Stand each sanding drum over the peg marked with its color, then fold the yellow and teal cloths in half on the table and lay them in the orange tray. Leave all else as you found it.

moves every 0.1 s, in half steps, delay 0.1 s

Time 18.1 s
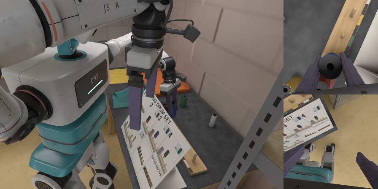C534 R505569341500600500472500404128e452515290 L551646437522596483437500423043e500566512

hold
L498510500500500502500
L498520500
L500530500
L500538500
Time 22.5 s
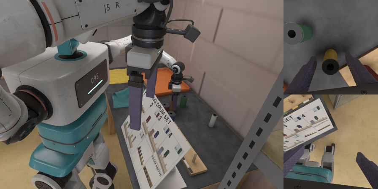C534 R505569341500600500472500404128e452515290 L559668477505600500491500400070e497573514

L500500500498500498460
L500500500498500500500
hold
hold
hold
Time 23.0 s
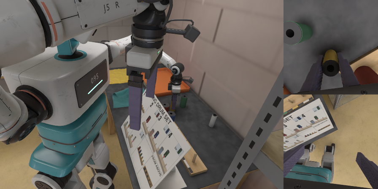C534 R505569341500600500472500404128e452515290 L559668477505600499491500400031e497573514

hold
hold
L500486500500502500493
L500470498500506500504
L500446494500510500500
L501426488500514500500
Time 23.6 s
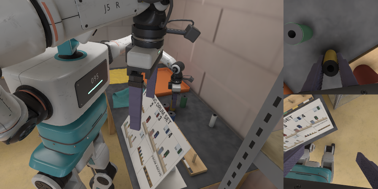C534 R505569341500600500472500404128e452515290 L560664477505600499488500401030e495572515

L501416468500518500500
L501420444502522500500
L502442420502522502500
L504464404500520502500e553470462
L504476396500518500500
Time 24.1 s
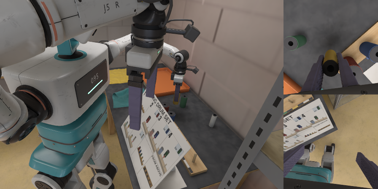C534 R505569341500600500472500404128e452515290 L560644462505600499469500405030e502567510

L505480394498518500500
L505484394498520500500
L505488394498520500500
L503498392500520500500e556480428
L505506392500520500500e555484420
